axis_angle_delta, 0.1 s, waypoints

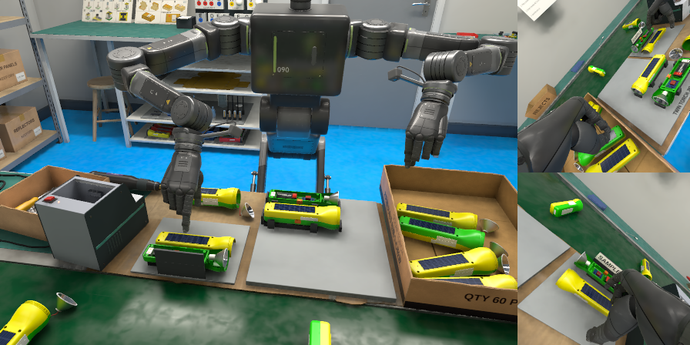R 581 -214 820, 0 0 -100, 100 -3 0, 55, tips 15 -1 125, 15 94 125, 7 44 74, -10 40 66, -21 39 60. L 459 271 915, 0 0 -100, -91 42 0, 0, tips 12 -41 123, 19 -51 126, 6 -44 68, -10 -41 60, -21 -40 54. Camera 1252 2 1322, -86 -9 -50, -10 99 1

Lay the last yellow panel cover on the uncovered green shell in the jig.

right position: 1.1 1.1 -1.5; rotation: -0.08 0.07 -0.99 0.7; gripper: 5.5; thumb: 0.0 0.0 0.0; index: 0.0 0.0 0.0; middle: 0.0 0.0 0.0; ring: 0.0 0.0 -0.1; little: 0.0 0.0 0.0
left position: -0.1 0.0 0.0; rotation: 0.18 0.28 0.94 0.6; gripper: 0.0; thumb: 0.1 -0.3 -0.1; index: 0.0 0.2 -0.1; middle: 0.0 0.0 -0.1; ring: 0.0 0.0 -0.1; little: 0.0 0.0 0.0
